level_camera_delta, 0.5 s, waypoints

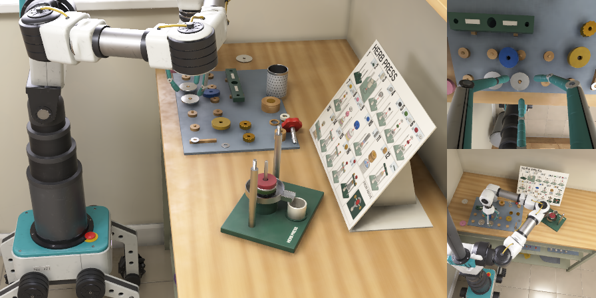R -75 965 1777, 0 100 0, -35 0 -94, 63, tips 0 -38 199, 33 19 200, -32 19 200. Base. Camera 1025, 1 55 83, 100 -2 0

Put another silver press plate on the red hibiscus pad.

R498537504501500500501t500501500i499499500m501500500 B500500500
